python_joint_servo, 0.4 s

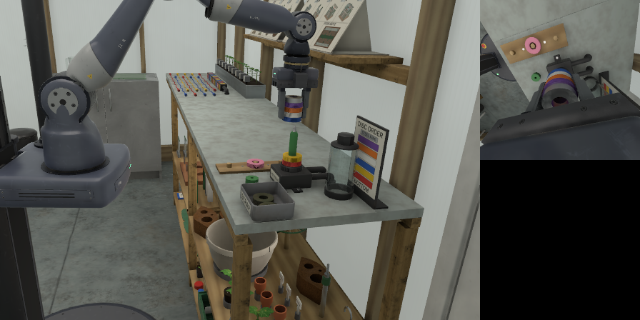R joints -6 46 56 0 79 86, 621 64 185, 0 0 -100, 98 19 0, 52. Torso joints 544. Base. Camera 414 -975 434, 6 94 -35, 100 -6 4
arm.servo_j([-0.112, 0.798, 0.971, 0.002, 1.371, 1.492])
arm.gripper.move(0.052)
torso.move(0.544)
base.move(0.000, 0.000, 0.000)

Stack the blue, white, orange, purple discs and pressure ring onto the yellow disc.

arm.servo_j([-0.044, 0.793, 0.966, -0.001, 1.384, 1.426])
arm.gripper.move(0.044)
